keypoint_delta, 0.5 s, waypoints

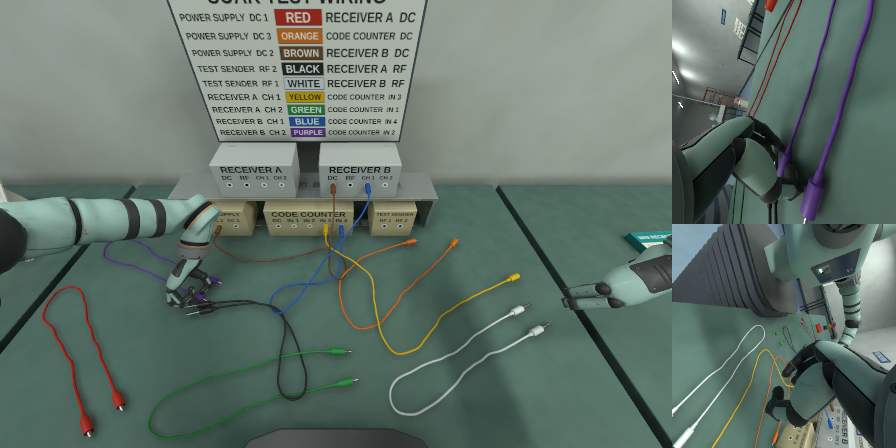R 350 352 179, -12 94 32, -94 -1 -33, 9, tips 15 24 90, 15 54 92, 6 37 62. L -319 553 275, 25 94 -23, 68 0 73, 12, tips 14 -22 90, 14 -57 91, 5 -36 62. Base. Head 0 39. Camera 552, 0 73 68, 100 0 0

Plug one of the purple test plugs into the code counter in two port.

R500500500t500500500i500501500m500500500 L499499500495499493507499507t501495500i501507501m500500500 B500500500
